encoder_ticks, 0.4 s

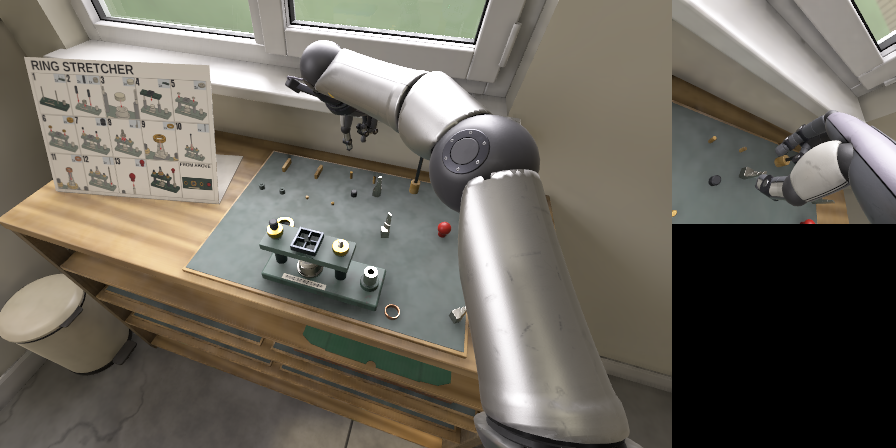R joints 119 11 43 49 101 79 -93, 662 -175 966, 0 0 -100, 52 -85 0, 16, tips 13 19 105, 12 59 106, 5 37 62, -8 34 55. Torso joints 666. Base. Head -12 49. Camera 128 -17 1337, 65 -14 -75, -21 -98 0
3405,2176,2541,2608,3193,2952,989,16,13,19,105,12,59,106,5,37,62,-8,34,55,666,0,0,2048,1910,2600

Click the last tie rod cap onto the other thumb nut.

3381,2246,2521,2766,3118,2786,990,17,13,19,105,12,60,105,5,37,61,-8,34,55,666,0,0,2048,1910,2600
